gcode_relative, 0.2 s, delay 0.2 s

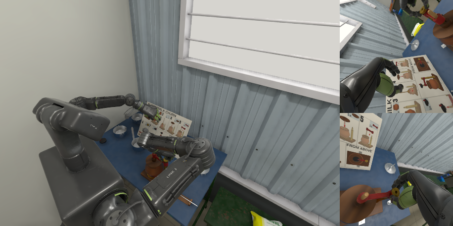R 406 17 216, 1 0 -100, 91 -41 1, 21, tips 16 29 123, 25 62 125, 7 66 125, -10 43 56, -22 41 51. L 542 276 280, 50 5 -87, -33 94 -13, 32, tips 15 -23 124, 23 -70 125, 7 -70 126, -10 -40 66, -22 -39 60. Base. Camera 6 -424 961, 56 59 -58, 73 -68 2

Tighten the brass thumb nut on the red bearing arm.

T1 G91 G1 X0.0 Y0.0 Z0.0 A0.0 B0.2 C-5.9 S0.0
T1 M100 (thumb) -2.7 -1.9 1.5
T1 M100 (middle) 0.0 -2.7 -0.9
T2 G91 G1 X0.3 Y-0.2 Z-0.1 A0.0 B0.0 C0.0 S31.8
